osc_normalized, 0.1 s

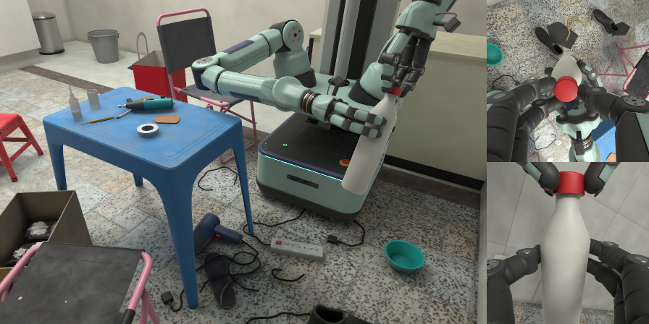R 593 277 647, 23 97 0, 91 -22 36, 50, tips 0 -42 176, 15 31 177, -15 31 177. L 554 278 738, 35 -8 -93, 87 -34 36, 23, tips 0 24 176, 15 -25 178, -15 -18 177. Camera 1383 370 1011, -72 -43 -54, -52 86 2

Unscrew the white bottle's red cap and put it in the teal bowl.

[0.000, 0.000, 0.000, 0.000, 0.000, 0.000, 0.53, 0.000, 0.000, 0.000, 0.000, 0.000, 0.000, 0.000, 0.000, 0.000, 0.000, 0.000, 0.000, 0.000, 0.000, 0.000, 0.89, 0.000, 0.000, 0.000, 0.000, 0.000, 0.000, 0.000, 0.000, 0.000]
